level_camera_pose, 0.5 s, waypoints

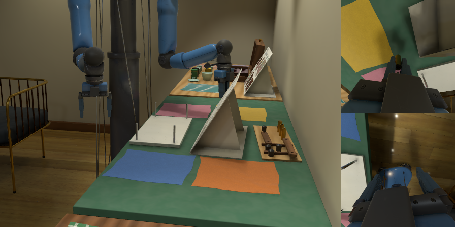R -286 421 1560, 0 100 0, -99 0 -16, 94. L 257 411 1899, 5 100 5, -69 7 -73, 17. Base. Camera 1338, 0 26 97, 100 -2 0
R428605640500600500401500484094 L564603725505600505431507427017 B500500500

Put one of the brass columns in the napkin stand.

R429605640 L527600713502600502415503448000
